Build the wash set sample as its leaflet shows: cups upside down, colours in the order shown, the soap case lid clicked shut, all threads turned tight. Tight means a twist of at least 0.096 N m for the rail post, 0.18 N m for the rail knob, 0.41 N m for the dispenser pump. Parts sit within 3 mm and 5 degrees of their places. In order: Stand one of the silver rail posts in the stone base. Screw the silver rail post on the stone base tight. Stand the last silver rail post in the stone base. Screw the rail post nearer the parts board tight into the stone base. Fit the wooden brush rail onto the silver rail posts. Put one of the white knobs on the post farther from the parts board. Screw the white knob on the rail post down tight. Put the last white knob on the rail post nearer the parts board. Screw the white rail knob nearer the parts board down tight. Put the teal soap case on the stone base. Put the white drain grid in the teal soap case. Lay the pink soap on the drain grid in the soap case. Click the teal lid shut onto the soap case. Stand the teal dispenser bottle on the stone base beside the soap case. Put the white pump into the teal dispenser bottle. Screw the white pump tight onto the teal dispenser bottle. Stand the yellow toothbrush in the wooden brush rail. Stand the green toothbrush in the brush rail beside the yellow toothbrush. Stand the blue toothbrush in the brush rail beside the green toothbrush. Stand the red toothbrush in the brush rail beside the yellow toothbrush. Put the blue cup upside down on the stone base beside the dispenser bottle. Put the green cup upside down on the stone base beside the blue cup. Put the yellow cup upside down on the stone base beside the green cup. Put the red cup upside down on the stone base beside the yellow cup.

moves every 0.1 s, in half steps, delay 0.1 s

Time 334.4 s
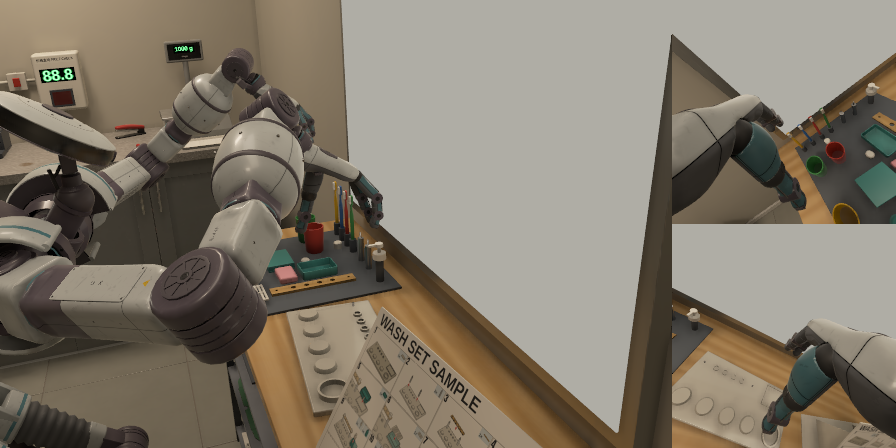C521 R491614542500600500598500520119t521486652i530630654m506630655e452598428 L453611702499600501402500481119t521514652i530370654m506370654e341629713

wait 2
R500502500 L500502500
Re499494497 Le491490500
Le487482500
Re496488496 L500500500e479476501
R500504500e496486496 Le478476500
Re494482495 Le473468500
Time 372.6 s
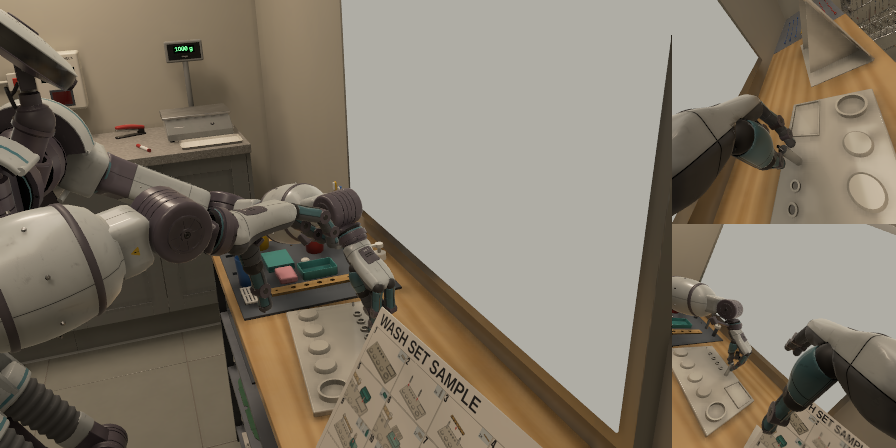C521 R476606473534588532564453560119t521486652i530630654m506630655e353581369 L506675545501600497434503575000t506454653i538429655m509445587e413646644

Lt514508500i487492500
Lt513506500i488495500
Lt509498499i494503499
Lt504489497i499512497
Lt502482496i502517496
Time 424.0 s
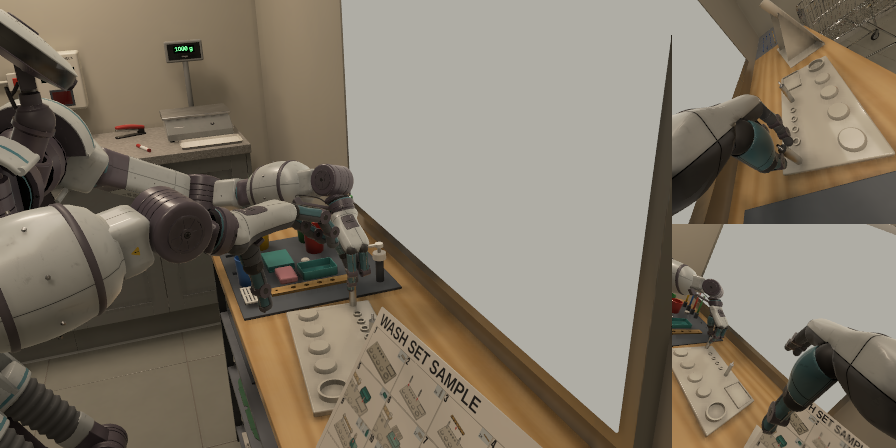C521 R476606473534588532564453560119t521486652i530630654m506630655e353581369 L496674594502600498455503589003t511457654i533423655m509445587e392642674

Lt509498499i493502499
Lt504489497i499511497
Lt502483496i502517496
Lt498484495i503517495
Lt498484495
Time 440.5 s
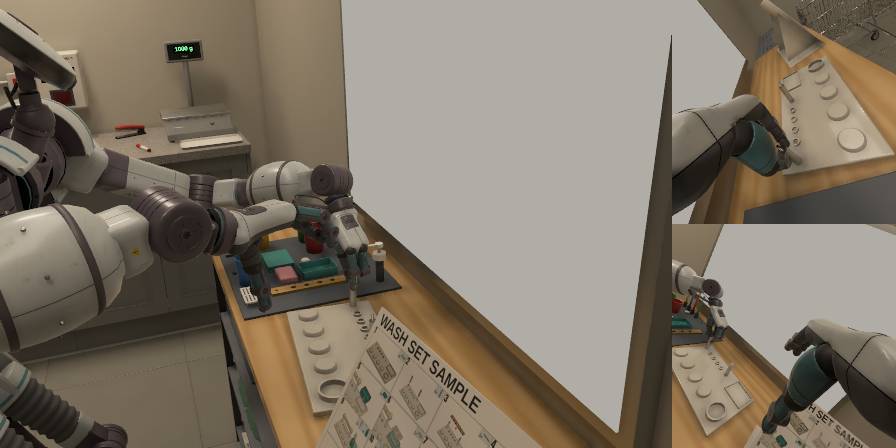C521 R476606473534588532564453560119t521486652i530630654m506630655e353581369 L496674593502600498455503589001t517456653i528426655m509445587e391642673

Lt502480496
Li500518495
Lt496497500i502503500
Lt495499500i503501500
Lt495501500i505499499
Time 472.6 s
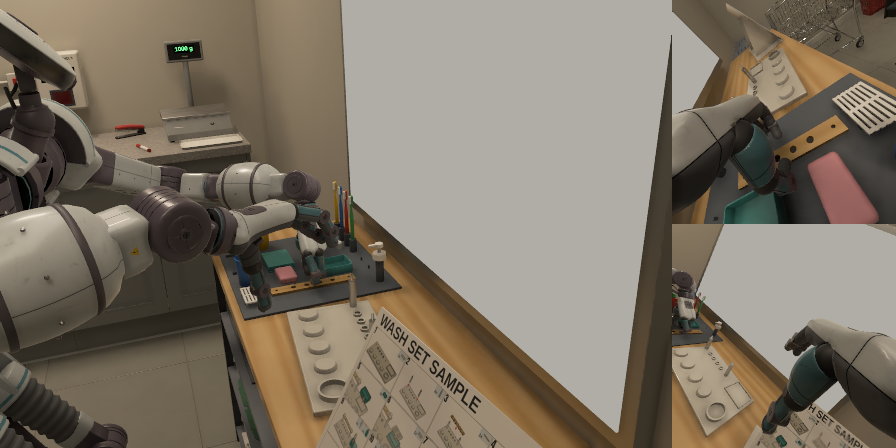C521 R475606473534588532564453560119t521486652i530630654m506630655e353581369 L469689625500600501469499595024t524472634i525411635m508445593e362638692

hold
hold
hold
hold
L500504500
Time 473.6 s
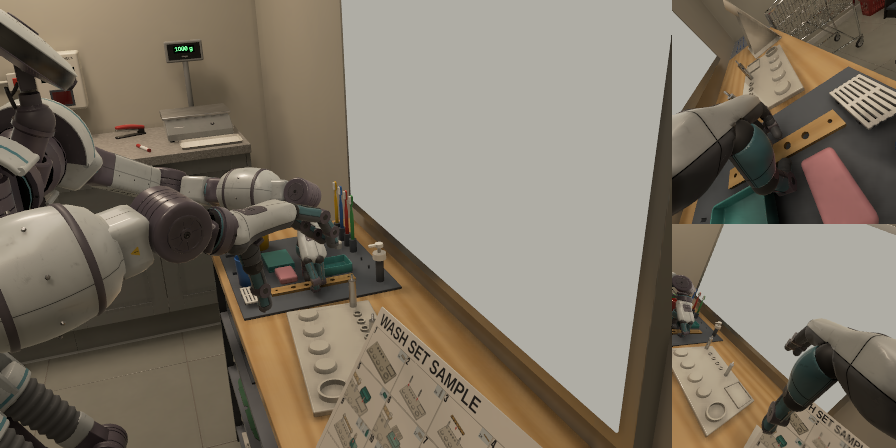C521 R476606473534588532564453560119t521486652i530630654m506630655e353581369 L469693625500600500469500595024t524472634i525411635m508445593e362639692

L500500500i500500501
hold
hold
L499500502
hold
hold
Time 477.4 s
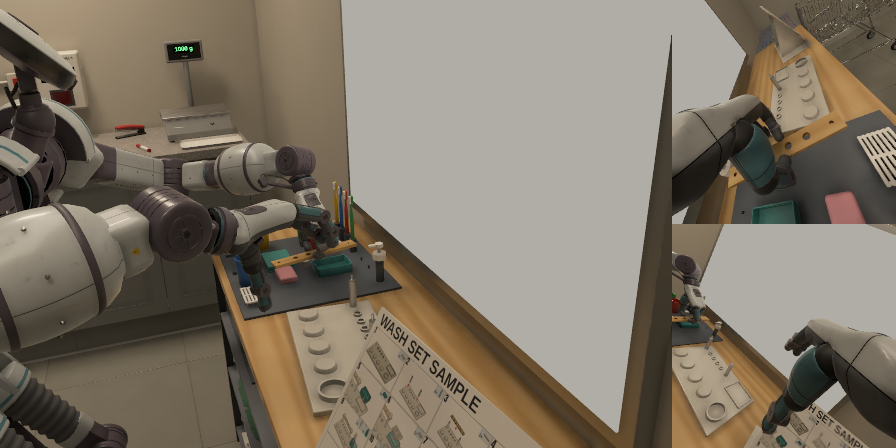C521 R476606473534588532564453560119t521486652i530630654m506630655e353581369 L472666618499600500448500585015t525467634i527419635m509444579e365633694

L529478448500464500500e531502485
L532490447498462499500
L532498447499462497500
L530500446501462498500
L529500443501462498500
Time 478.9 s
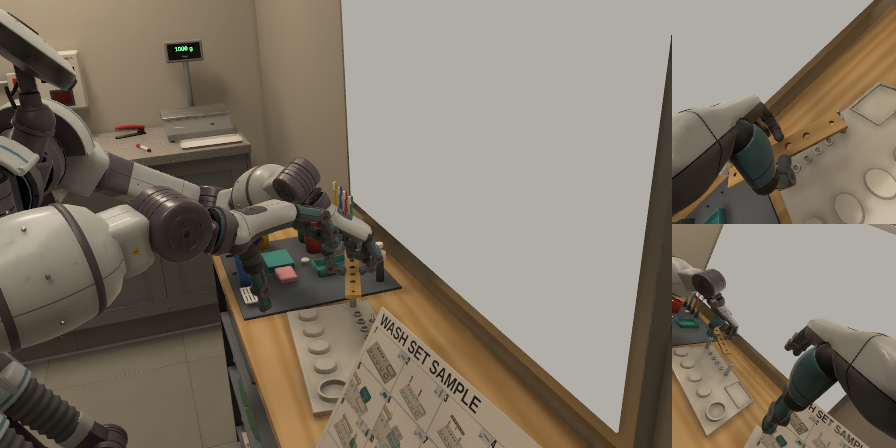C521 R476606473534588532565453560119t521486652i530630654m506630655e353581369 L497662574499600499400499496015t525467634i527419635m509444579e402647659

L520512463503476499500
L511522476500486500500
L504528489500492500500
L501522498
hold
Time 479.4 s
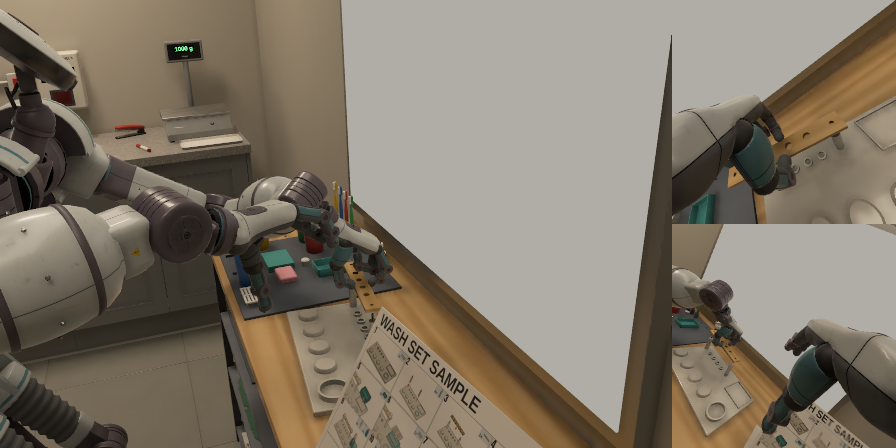C521 R476606473534588532564453560119t521486652i530630654m506630655e353582369 L501667568499600499402499479015t525467634i527419635m509444579e408649648

hold
hold
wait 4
L500504500499500502500
L501508503497500501500
L501508503497500501500
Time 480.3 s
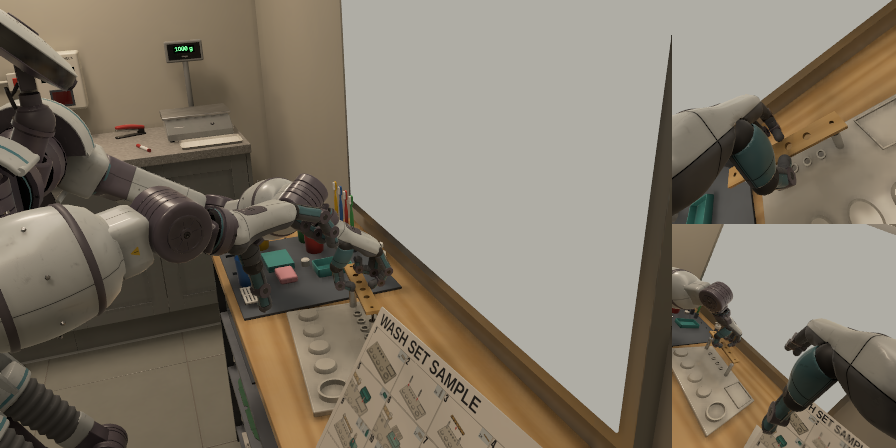C521 R476606473534588532564453560119t521486652i530630654m506630655e353582369 L501668568499600499402499479015t525467634i527419635m509444579e408650648

L501508503497498501500
L500510500
L500512500
L500512500
L500512500
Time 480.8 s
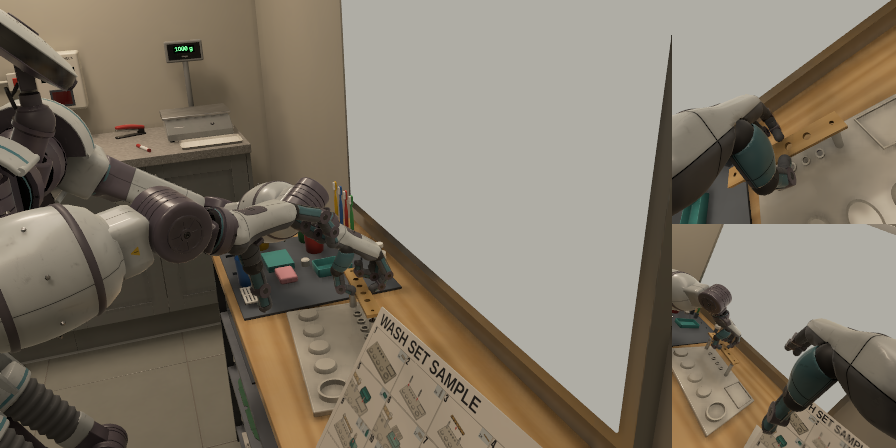C521 R476606473534588532564453560119t521486652i530630654m506630655e353582369 L501670568499600497402498479015t525467634i527419635m509444579e407651648

L500510500
L500510500
L500510500
L500510500
L500510500
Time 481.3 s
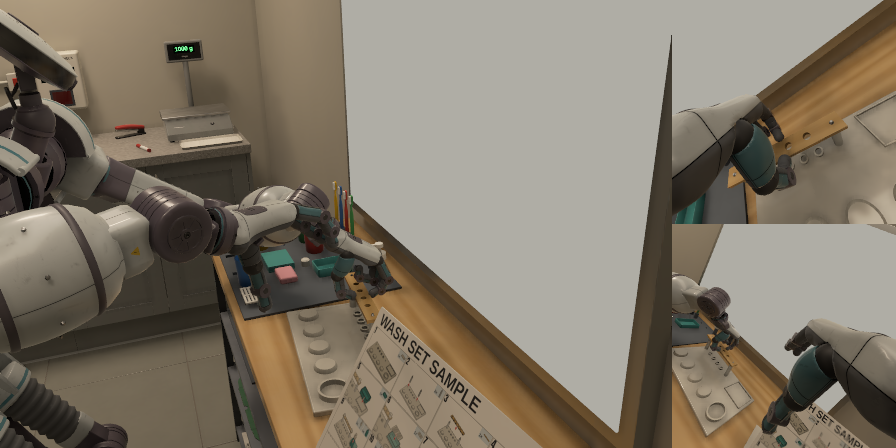C521 R476606473534588532564453560119t521486652i530630654m506630655e353582369 L501673568499600497402498478015t525467634i527419635m509444579e406653648

L500508500
L500504500
L500500500
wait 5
Lt501491497i501509497
Lt500498500i500502500
Lt500501500i500499500
hold
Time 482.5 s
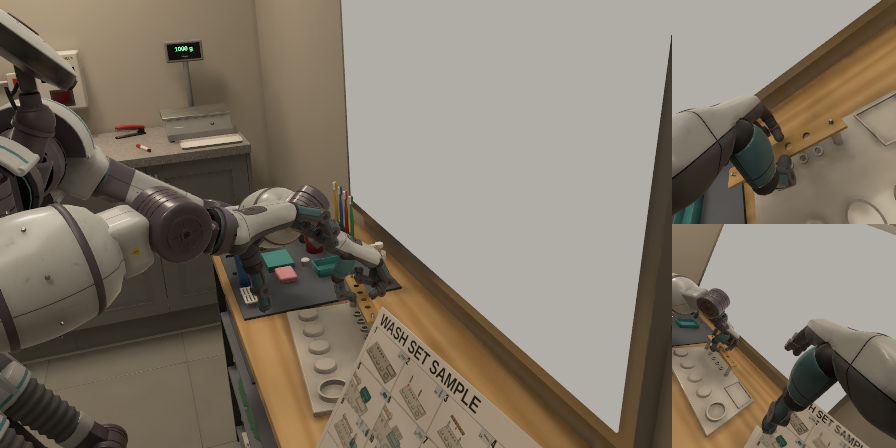C521 R476606473534588532564453560119t521486652i530630654m506630655e353582369 L501674568499600497402498479016t525467634i527418636m509444579e405653648

Lt500501500i500499500
Lt500502500i500499500
Lt500505501i499496500
Lt500507501i499493500m500501506
Lt500503499i499495499m500500507
Lt500500499m500500507
L498496499m500500507
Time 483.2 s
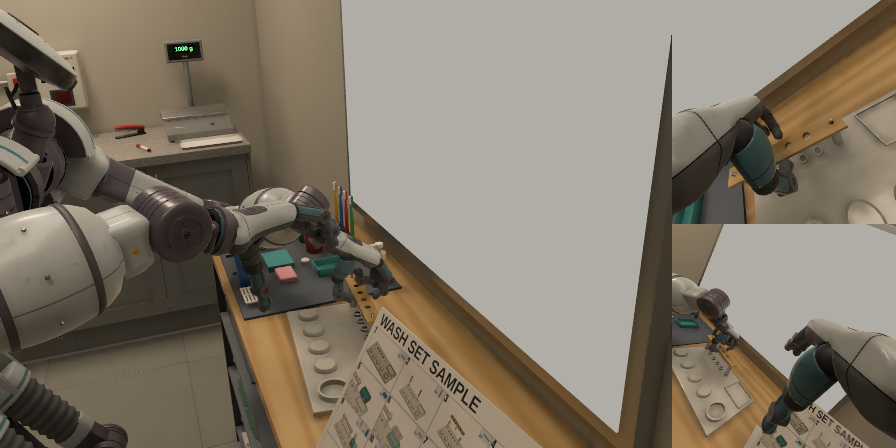C521 R476606473534588532564453560119t521486652i530630654m506630655e353582369 L501674568499600497402498479025t524474634i526411635m509445584e405653648

L498488499m500501506
L500476500m500501505
L501462503m500500503
L500458504499498502500
L500462509499494502500
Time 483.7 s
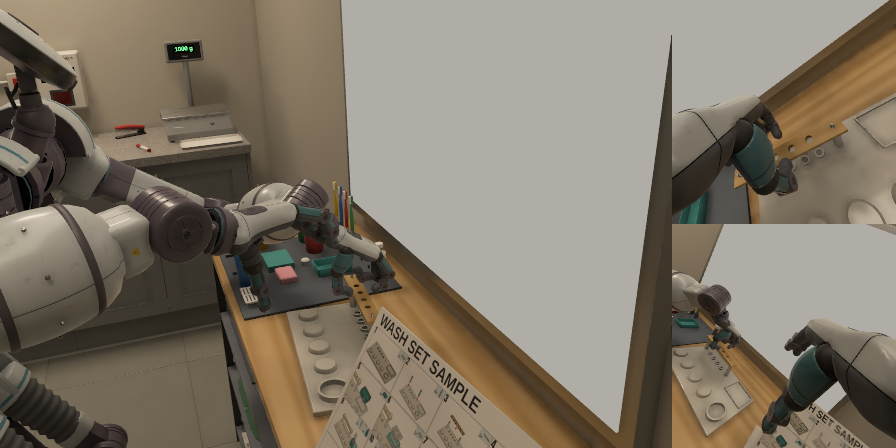C521 R476606473534588532564453560119t521486652i530630654m506630655e353582369 L501669568499600497402498479024t524473634i525411635m509446592e407652648

L498472520500490500500
L496482537501486498500
L492490560500478500500e484496528
L491496582498470499500e475498536
L490500595499466497500e469500540
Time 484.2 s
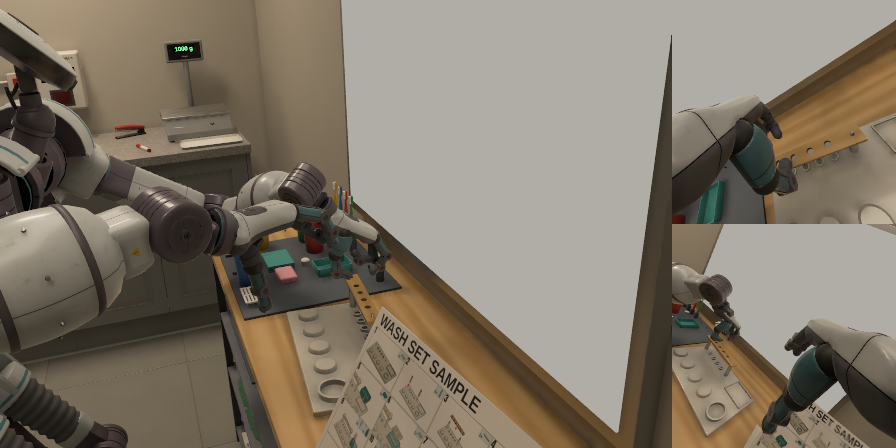C521 R476607473534588532564453560119t521486652i530630654m506630655e353582369 L500663576499600496406498467024t524473634i525411635m509446593e406650651

L488502599501464498500e467502539
L489502602500464500500e469500535
L489502602500464500500e470500534
L489502602503464499500e471498532
L490500600503462499500e472496530
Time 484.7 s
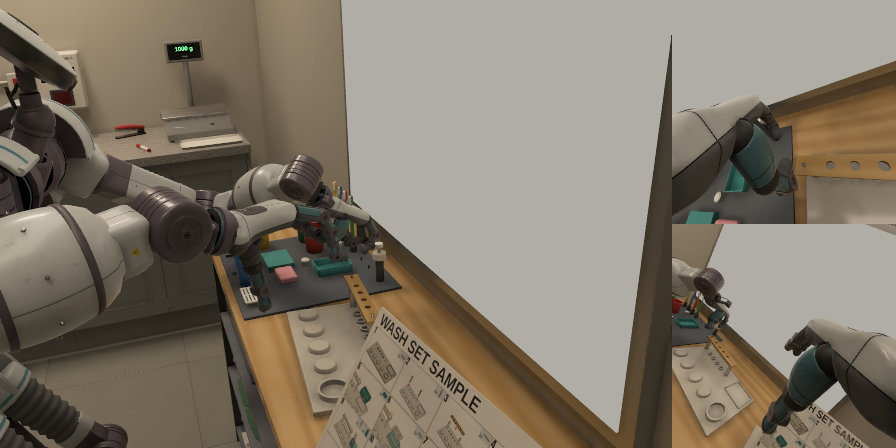C521 R476606473534588532564453560119t521486652i530630654m506630655e353582369 L498663603502600495422499438024t524473634i525411635m509446593e397650662

L489500602501462498500e474496529
L487502601501464498500e473498528
L489502594500466500500e477496524
L491498586501468498500e482492520
L492502571503472499500
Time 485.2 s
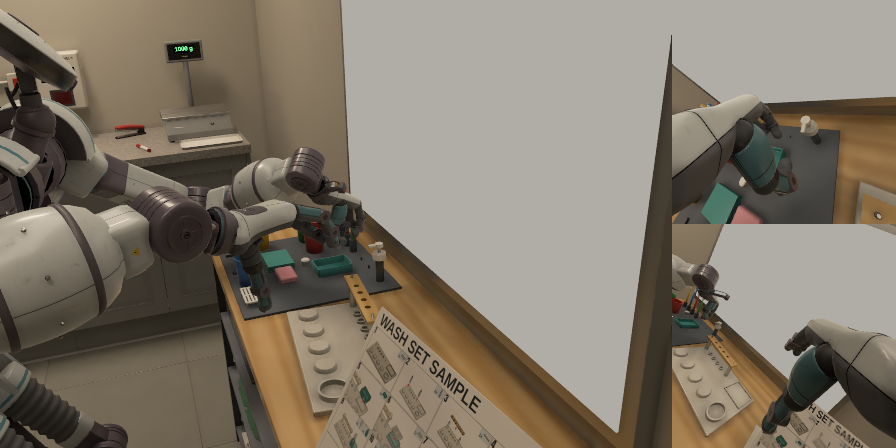C521 R476606473534588532564453560119t521486652i530630654m506630655e353582369 L495663630505600496447500415024t524473634i525411635m509446593e389649669

L495502550502480501500
L497500530502488501500
L499500513
hold
hold
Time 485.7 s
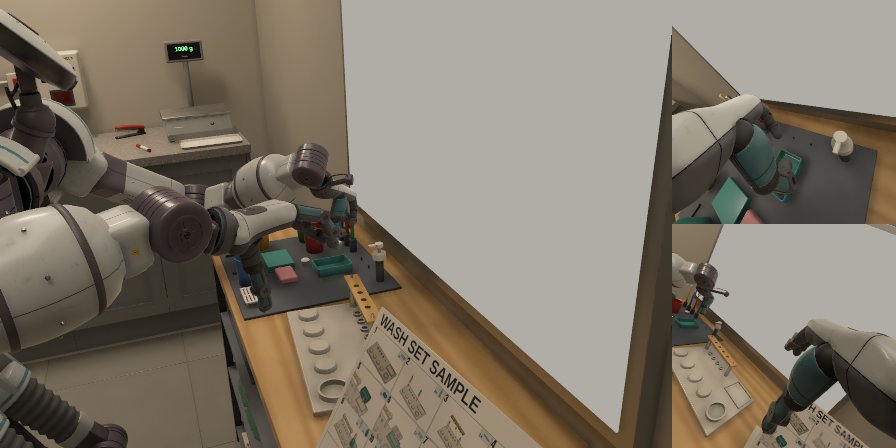C521 R476606473534588532564453560119t521486652i530630654m506630655e353582369 L494663643506600498461500408024t524473634i525411635m509446593e387649672

hold
Lt500501503i499497505
Lt500510513i497487515
Lt499525519i496472518
Lt501535514i498468511
Lt499528505i500476502
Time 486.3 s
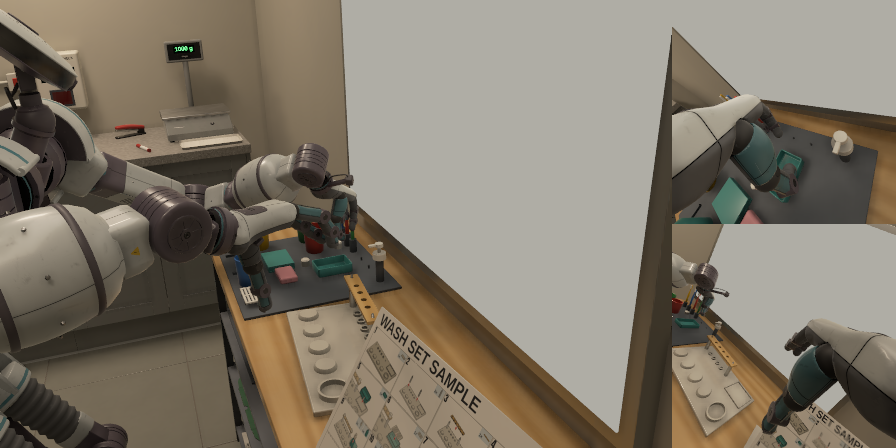C521 R476606473534588532564453560119t521486652i530630654m506630655e353582369 L494663643506600498461501408043t524484647i522395650m509446593e387649672

Lt498515499
Lt497507499
hold
hold
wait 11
L496504516498494499500t500493501i500509502
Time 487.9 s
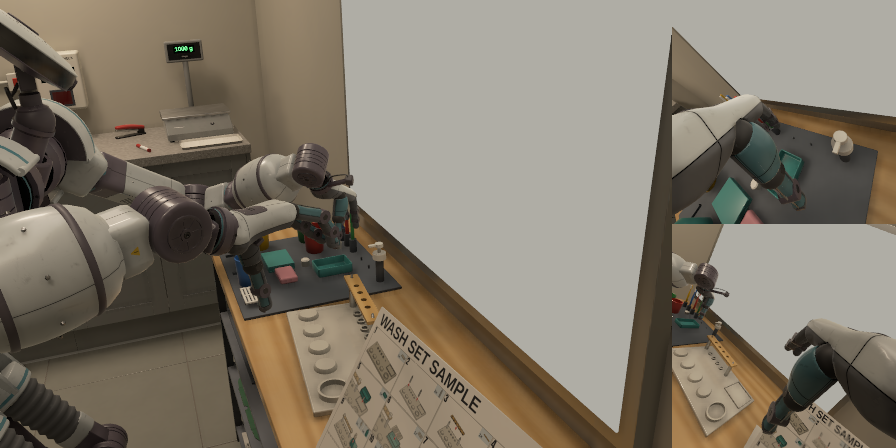C521 R476606473534588532564453560119t521486652i530630654m506630655e353582369 L494663643506600498461501408085t521514652i522371653m509446593e387649672

L491506532498486499500t500490501i500513502
L486510550501476498500t500488501i500514501e487492516
L485512565501470498500t500489500i500512500e484468537
L483514575499466497500t499489500i499510500e481444554
L480514581499462497500t499489500i499510500e482436556
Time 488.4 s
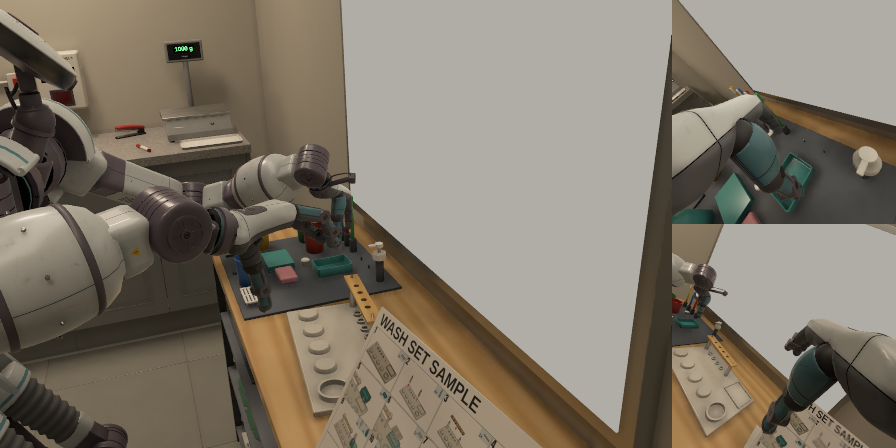C521 R476606473534588532564453560119t521486652i530630654m506630655e353581369 L491665653508600499477501403064t522501653i522388654m509446593e384646676

L479512582499462497500t500489500i500511500e484440549
L479516582498462499500t500489500i500511500e485450540
L480514581498464499500t500489500i500511500e487454532
L480514576500464500500t500489500i501510500e488462525
L484516566501468498500t500490500i500504500e490476517
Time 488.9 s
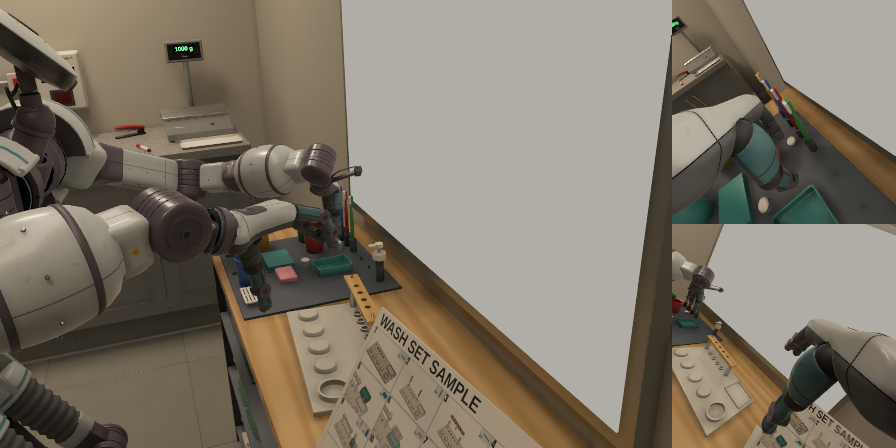C521 R476606473534588532564453560119t521486652i530630654m506630655e353582369 L485669675510600501512500401038t521484653i521405654m509446593e379632688

L487522552500476500500t500492500i500504500e490490510
L492524530500486500500t501497500i501506500m500500499e495500502
L498528512500494500500t500502500i500501500m499500500
L499520502t500499500i500501500m500500501
Lt500494499i500505499m500500499
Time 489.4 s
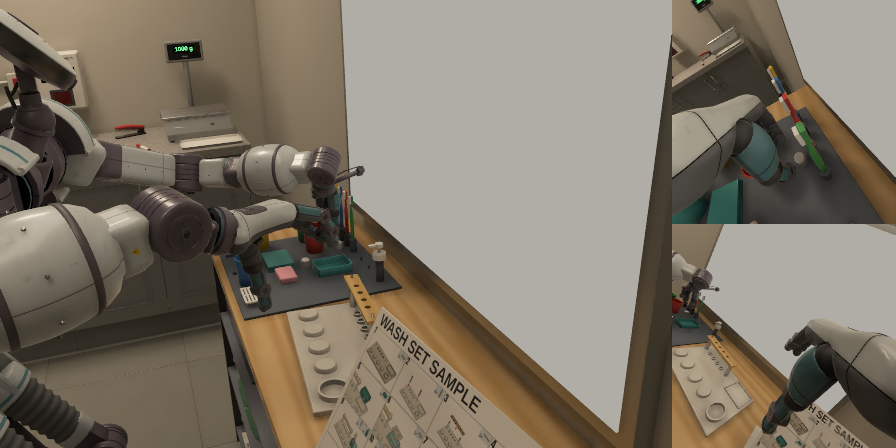C521 R476606473534588532564453560119t521486652i530630654m506630655e353581369 L483676687510599503531499405024t522474653i523413654m508446592e377629690

L500500500t501484497i502515497m500500496
Lt500500501i500499500m500500501
Lt500505501m500500502
hold
Lt500503500
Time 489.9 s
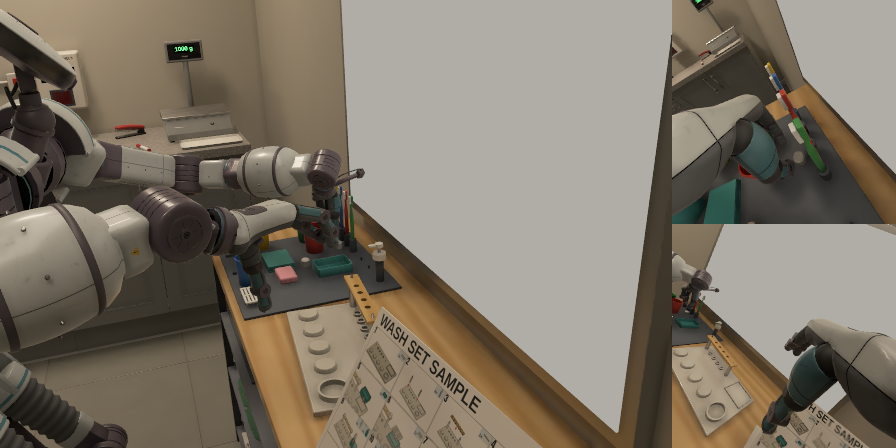C521 R476606473534588532564453560119t521486652i530630654m506630655e353581369 L483676687510599503531500405019t522470653i523415654m509446593e377630690

hold
L502500501
L509506505
L515514506501498498500
L513520505
L508524502
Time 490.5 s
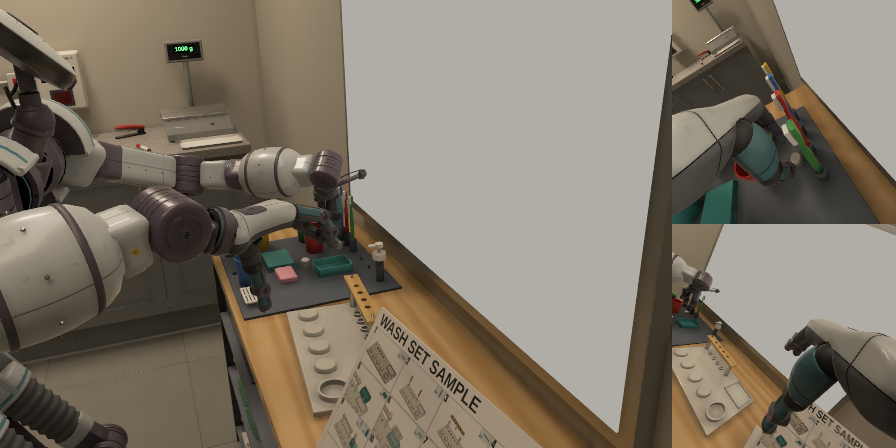C521 R476606473534588532564453560119t521486652i530630654m506630655e353581369 L484678688510599503532500405023t521472653i523413654m509446593e378630689

L503532502
L502538501
L502534501
L502524501
L500514500
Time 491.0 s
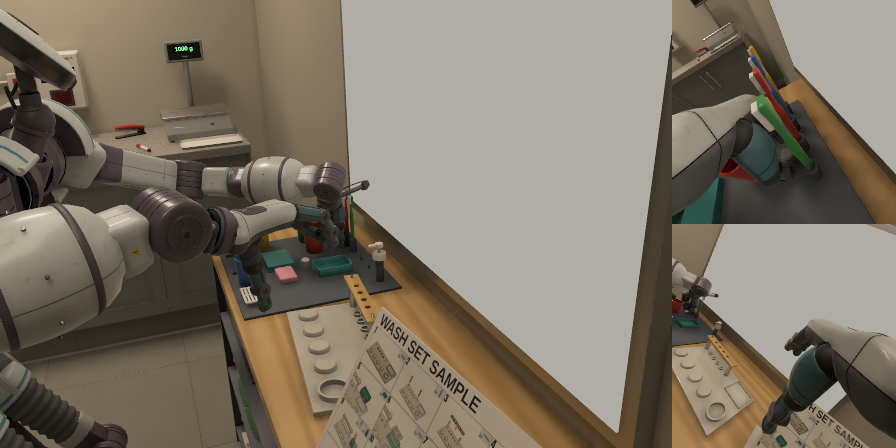C521 R476606473534588532564453560119t521486652i530630654m506630655e353581369 L486686688510599503532500405023t521472653i523413654m509446593e378634687

hold
hold
hold
Lt500496500i500502500
Lt500495500i500503500
Lt500495500
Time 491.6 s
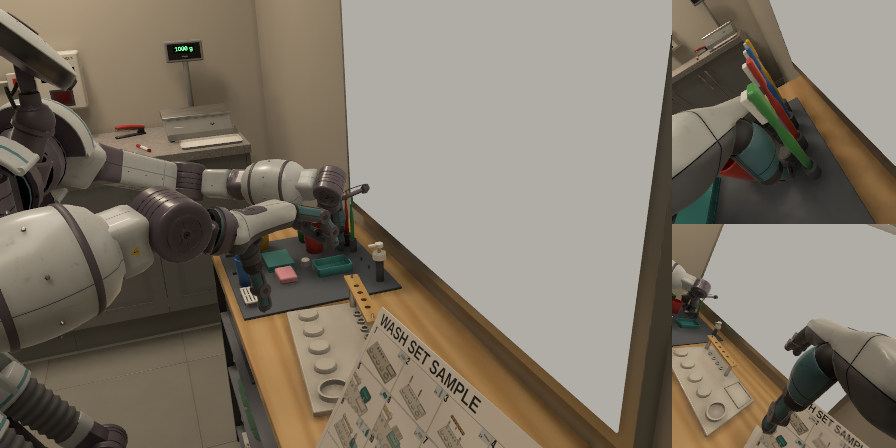C521 R476606473534588532564453560119t521486652i530630654m506630655e353581369 L486688688511599503532500405022t522472653i523413654m509446593e378634687

Lt500496500i500503500
Lt500496500i500503500
Li500503500
Lt499497500i500503500
Lt499497500i500503500
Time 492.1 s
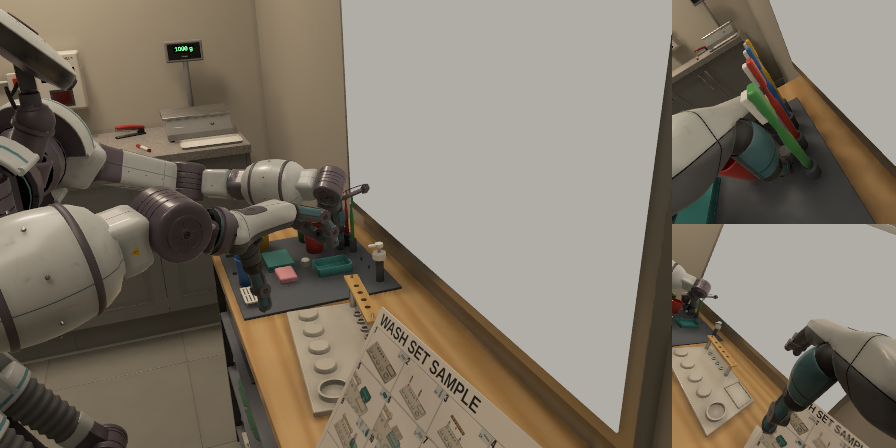C521 R476606473534588532564453560119t521486652i530630654m506630655e353581369 L486688688511599503532500405013t522465653i523417654m509446593e378634687

Lt500496500i501503500
Lt500501500i500499500
Lt501496499i501504499m500500499
Lt501491497i501510497m500501496
Lt502487496i502513496
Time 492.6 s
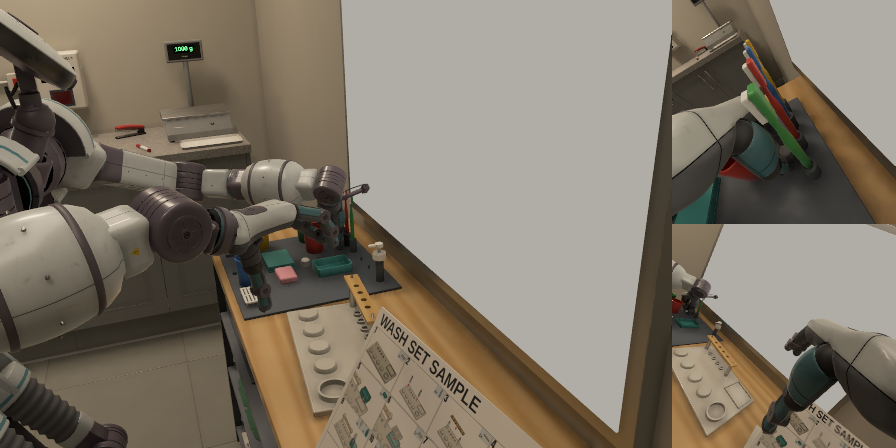C521 R476606473534588532564453560119t521486652i530630654m506630655e353581369 L486688688511599503532500405010t521463653i523419654m509446593e378634687

Li501511497m500500496
L500494500t501488497i501511497m500500496
L500484500m500500496e504488505
L501470498m500500496e505482507
L499456497500502500500m500500496
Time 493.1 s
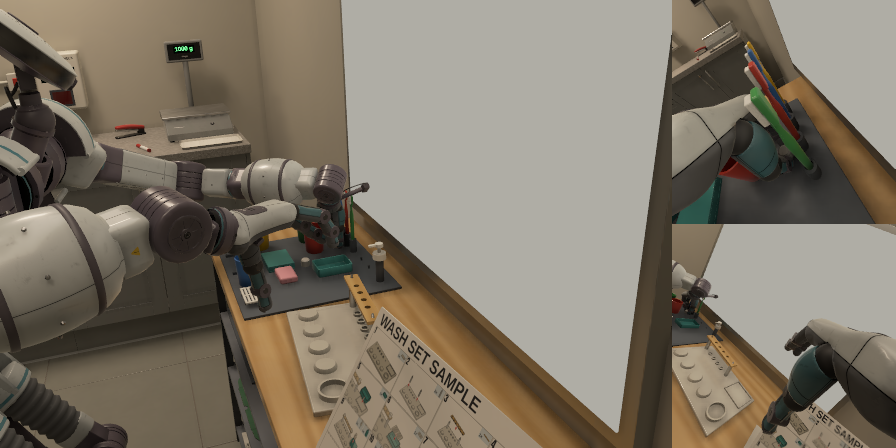C521 R476606473534588532564453560119t521486652i530630654m506630655e353581369 L486686688511599503532500405008t521461652i523421654m509446586e378633688

L500436491499504502500
L502416485499508502500m500500496
L504404477500512500500e511450518
L505396471500514500500e512420527
L507400458500520500500m500498498e513412526
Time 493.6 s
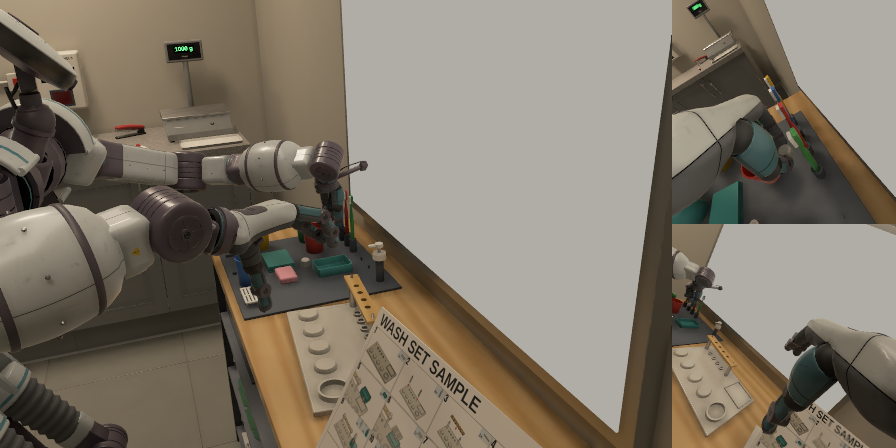C521 R476606473534588532564453560119t521486652i530630654m506630655e353582369 L486668685511599503526500404008t521461653i523421654m509446580e380625691

L508408445499524502500e516422516
L511424426499528502500e521430507
L515442412500530500500e523428504
L517464400498534499500e529430498
L516482394497534501500e530446492
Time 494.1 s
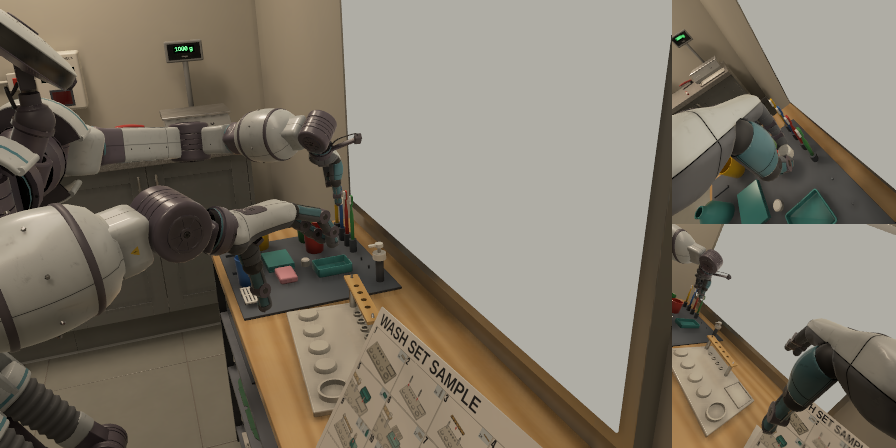C521 R476606473534588532564453560119t521486652i530630654m506630655e353581369 L489646668511599501503501400008t521461653i523421654m509444578e385604695

L514494393499534502500e535472483
L517498392497536501500e535494478
L518502391497536501500e537504475
L518500391498534499500e539504471
L515500391498534499500e541504468
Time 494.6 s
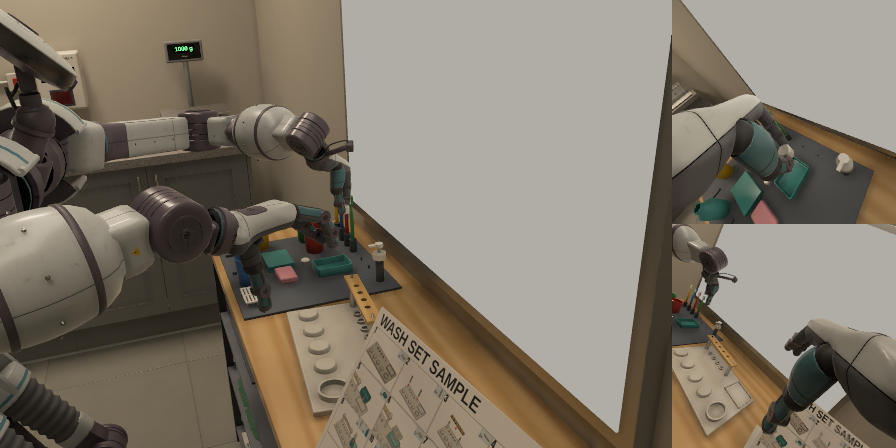C521 R476606473534588532564453560119t521486652i530630654m506630655e353582369 L493643638510599497471500404008t521461653i523421654m509444578e394597690

L515500391497534501500e542502466
L515502391499536502500e544502463
L517500392500536500500e542502462
L517500392498534499500e539506462
L517500392498534499500e541502459
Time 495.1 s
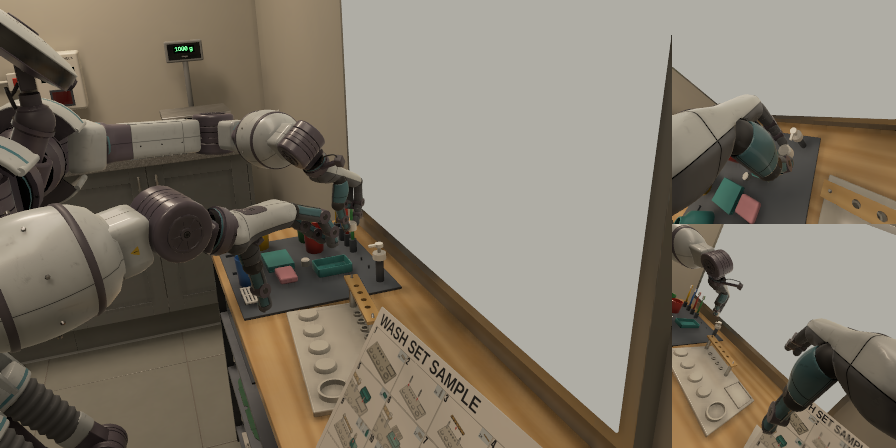C521 R476606473534588532564453560119t521486652i530630654m506630655e353581369 L497644609508600494441500419008t521461653i523421654m509444578e406598680

L517500392498534499500e543500455
L517498392498534499500e541500454
L515500391498534499500e540502453
L517500392498536499500e539502451
L517502392498536499500e538502448
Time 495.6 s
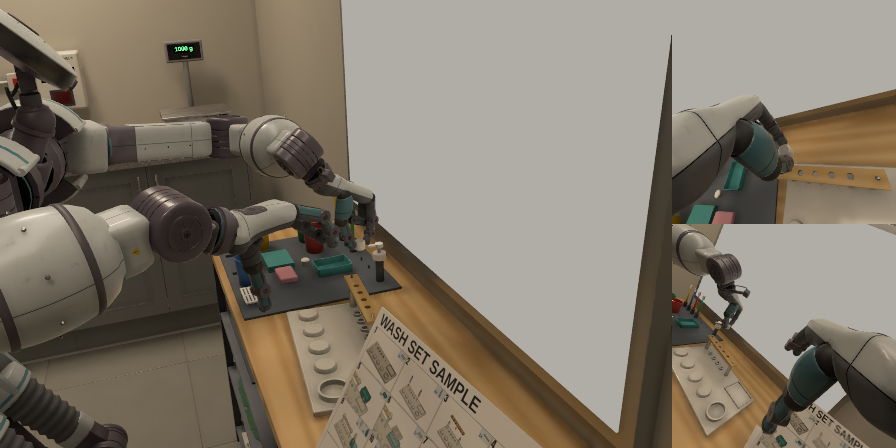C521 R476606473534588532564453560119t521486652i530630654m506630655e353582369 L501644579506599491419499442008t521461652i523421654m509444578e418598667

L517500392498534499500e536510444
L515508399498532499500e531524444
L514524409498530499500
L510538432498524499500
L508540461498516499500
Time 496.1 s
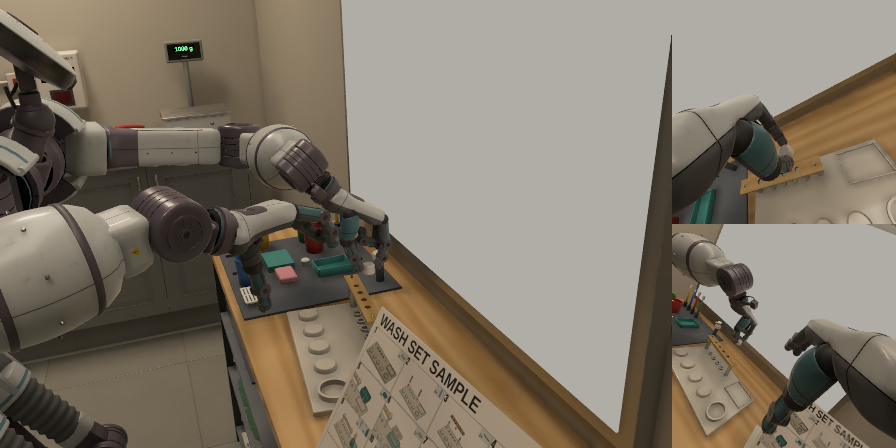C521 R476607473534588532565453560119t521486652i530630654m506630655e353581369 L505646551502599490405499470008t521461652i523421654m509444578e428601652

L503544483498510499500
L502546492498506499500e495522502
L502544497498504499500e495520502
L501540498e495520502
L500530500
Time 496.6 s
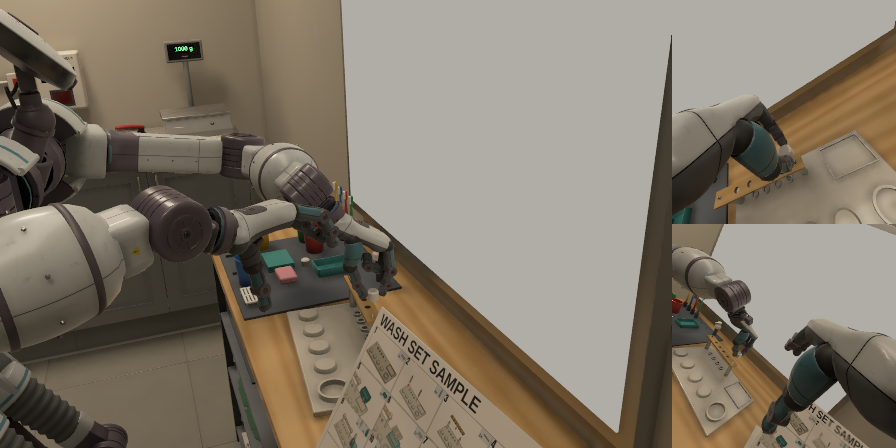C521 R476606473534588532564453560119t521486652i530630654m506630655e353581369 L506657544501599489402499480008t521461652i523421654m509444578e429607649

hold
hold
hold
hold
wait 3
L500502500
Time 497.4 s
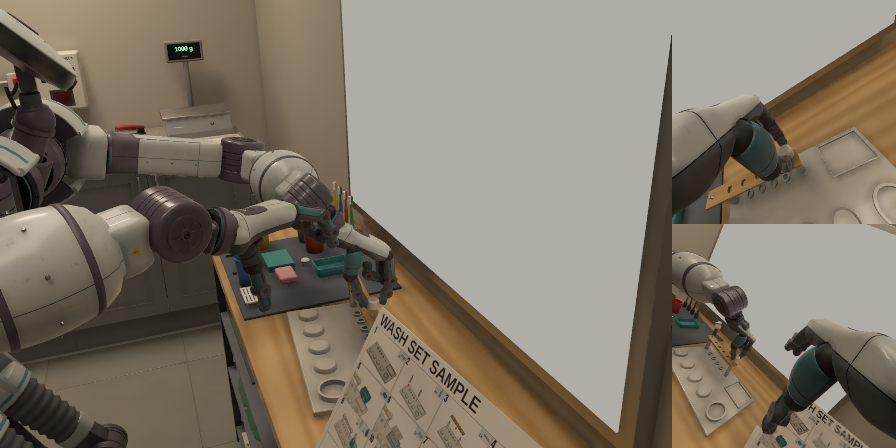C521 R476606473534588532564453560119t521486652i530630654m506630655e353581369 L506661544501599489402499480008t521461652i523421654m509444578e428610649

L499506502498500499500
L499510502497500496500
L498512503497500496500
L497512501
L497510501498500499500
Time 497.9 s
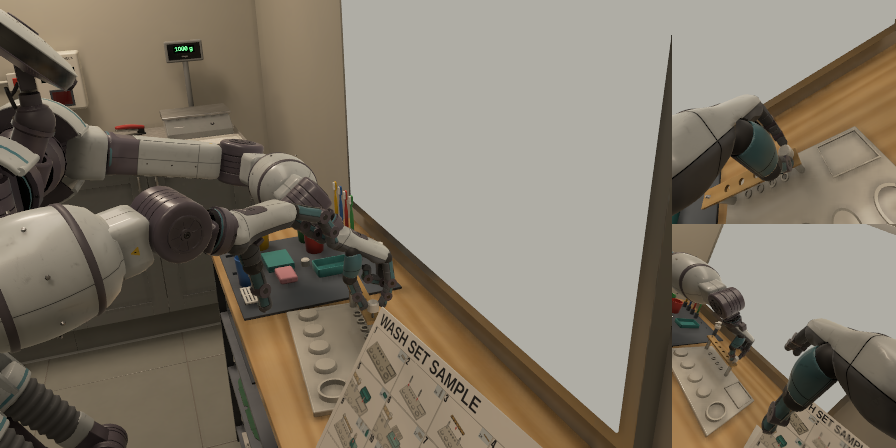C521 R476606473534588532564453560119t521486652i530630654m506630655e353581369 L506663545503599487402501480008t521461652i523421654m509444578e427611650

L500510500
L500512500
L500512500t503489497
L500512500
L500508500
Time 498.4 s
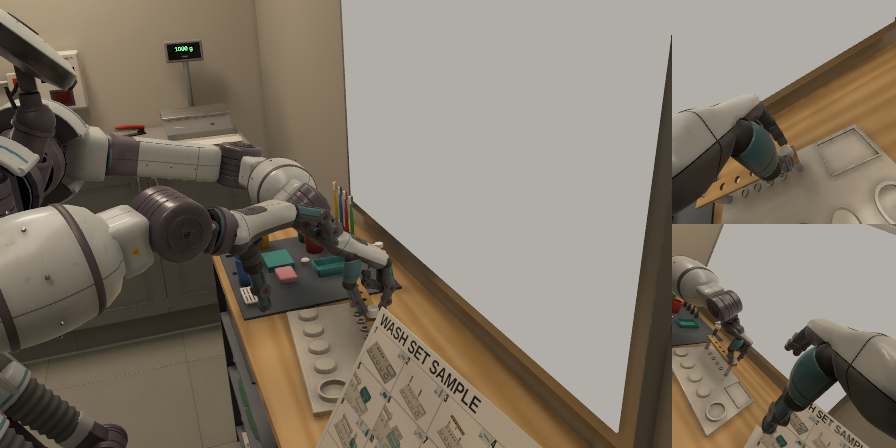C521 R476606473534588532564453560119t521486652i530630654m506630655e353581369 L505666545504599487402501480009t522461653i523421654m509444578e426613650

L500500500
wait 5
Lt501490497i501509498
Lt501496499i501504499
Lt500501500i500499500
hold
Lt500501500
Li500499500
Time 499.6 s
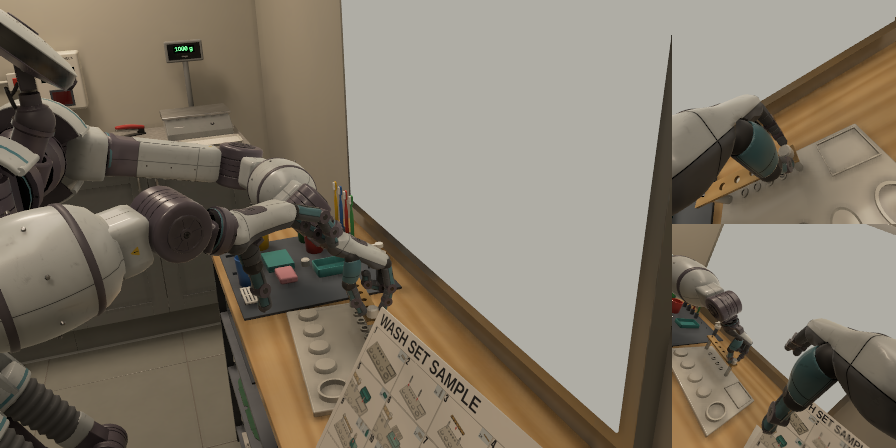C521 R476606473534588532564453560119t521486652i530630654m506630655e353581369 L505666545504599487402501480012t521463653i523419654m509444578e426614650

hold
L501500498504500500500t501501500
L501500498508500502500
L500500496511500504500
L500500496514500503500t500501500i500501500m500501502
L502498497514500503500m500501503
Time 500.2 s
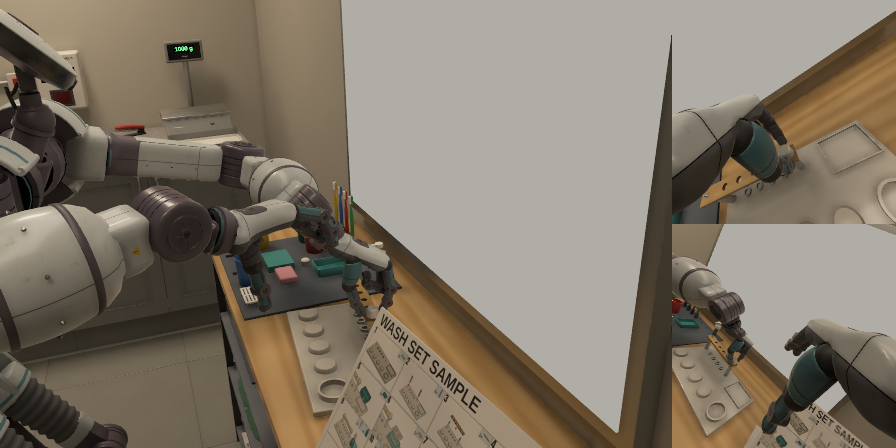C521 R476606473534588532564453560119t521486652i530630654m506630655e353581369 L505667544502600493402500480013t522465653i523418654m509444578e428612648

L501498498510500503500
L500498500506500501500t500501500
L500500500
hold
hold
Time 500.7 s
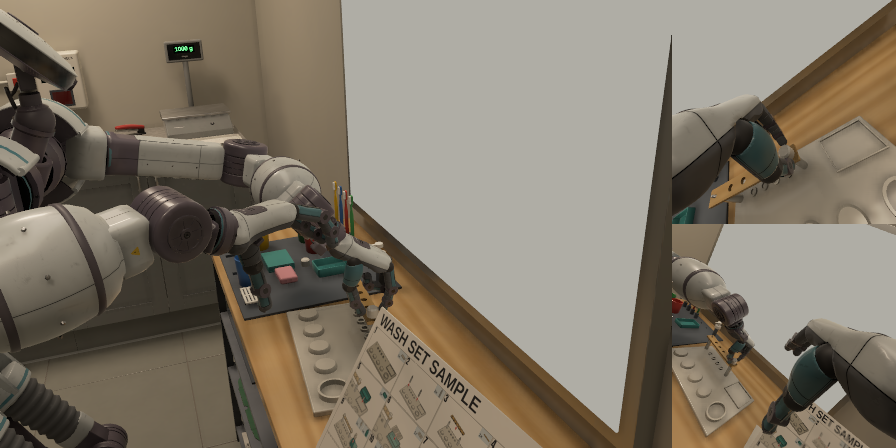C521 R476606473534588532564453560119t521486652i530630654m506630655e353581369 L506666544500600500402500480014t522466653i523419654m509445581e430610644

Lt499500501i499498501m500501511
Lt499497501i500502501m500501512
Lt499496500i500503500
Lt500494500i501506500
Lt500494500i500501500
Lt501495499i501505499m500500499
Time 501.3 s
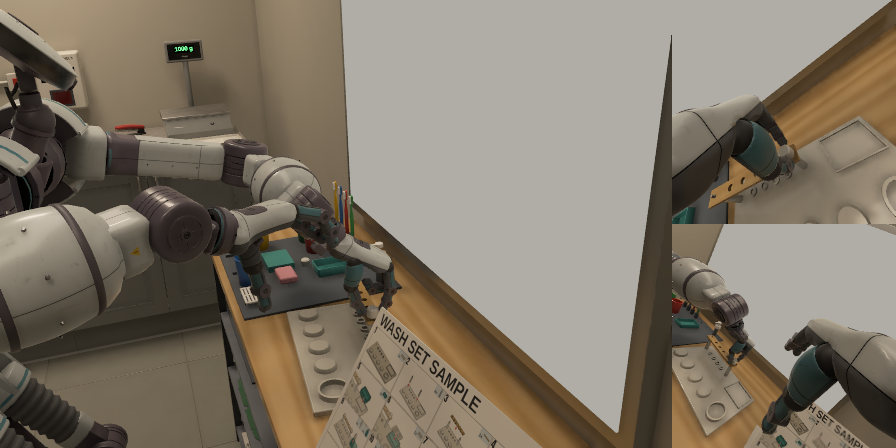C521 R476606473534588532564453560119t521486652i530630654m506630655e353581369 L506666544500600500402500480010t521463654i523420655m509446593e430610644

Lt501491497i502510497m500500496
Lt501486495i502516495
L500500500i502515496m500500496
Lt501486496m500500496
Lm500500496
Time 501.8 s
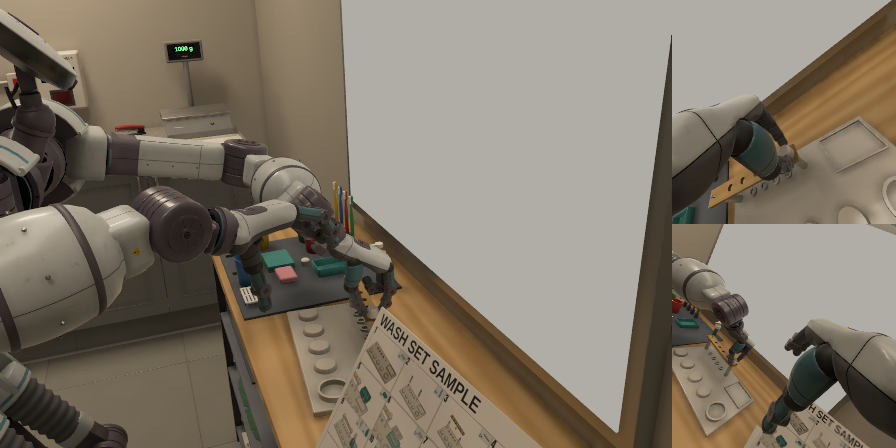C521 R476606473534588532564453560119t521486652i530630654m506630655e353581369 L506667544500600500402500480008t521462653i523421655m509446588e430610644

Lm500500496
hold
Lm500500496
hold
Lm500500496
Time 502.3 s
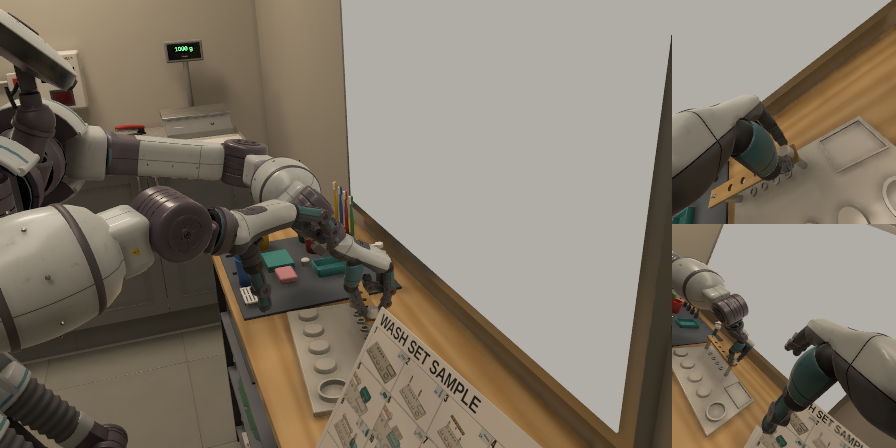C521 R476606473534588532564453560119t521486652i530630654m506630655e353581369 L506667544501600500402501480008t521462653i523421655m509446582e430610644

hold
Lm500499498
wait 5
Lt501490497i501510497m500500501
Lt500503500i500497500m500500503
Lt500505500i501495500
Lm500500503
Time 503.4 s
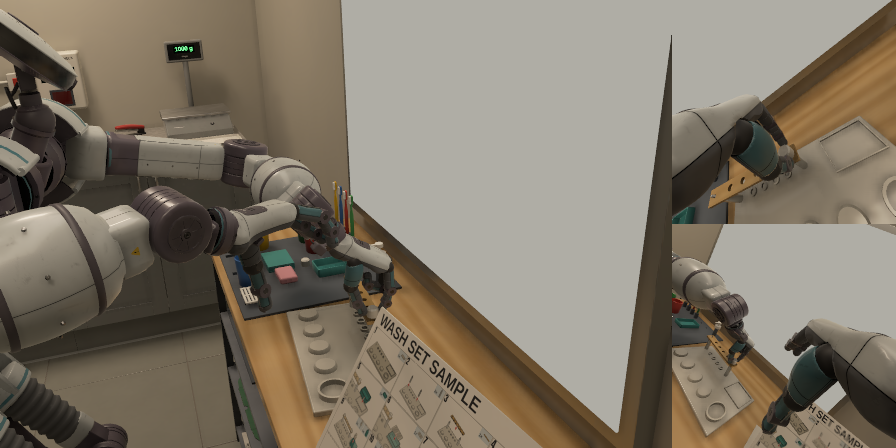C521 R476606473534588532564453560119t521486652i530630654m506630655e353581369 L506667544501600500402501480010t521462653i523420655m509445580e430610644

Li500498500m500500503
hold
Lt500499500i500501500m500500502
Lt500495499i500505499m500500502
Lt501487498i501513498
